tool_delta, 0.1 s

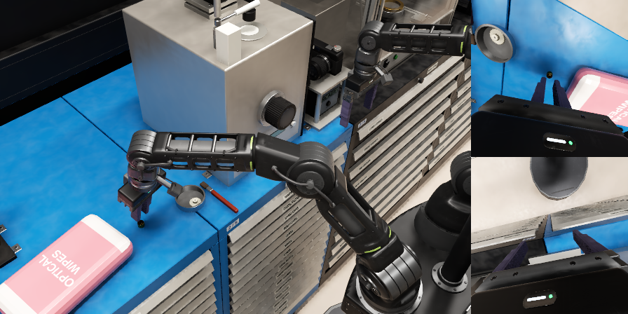R 356 928 1120, 0 100 0, -72 0 -70, 110. L -247 931 747, -21 96 15, -59 0 -81, 19. Camera 996, -1 70 71, 100 1 0

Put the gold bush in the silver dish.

R500500500500500500500 L501500514500500499513
